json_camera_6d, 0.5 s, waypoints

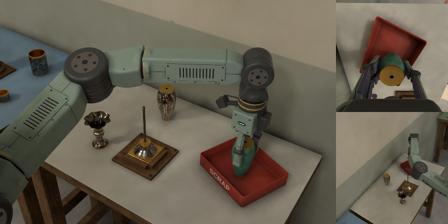R 189 100 1043, 0 79 62, -56 51 -65, 55. Base. Camera 1604, 0 -79 -62
{"arm": {"position": [0.189, 0.100, 1.043], "rotation": [0.827, 0.350, -0.440, -0.562, 0.509, -0.652], "gripper": 0.055}, "base": [0.000, 0.000, 0.000]}

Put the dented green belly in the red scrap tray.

{"arm": {"position": [0.189, 0.103, 1.045], "rotation": [0.827, 0.347, -0.442, -0.562, 0.509, -0.652], "gripper": 0.081}, "base": [-0.001, 0.000, 0.000]}
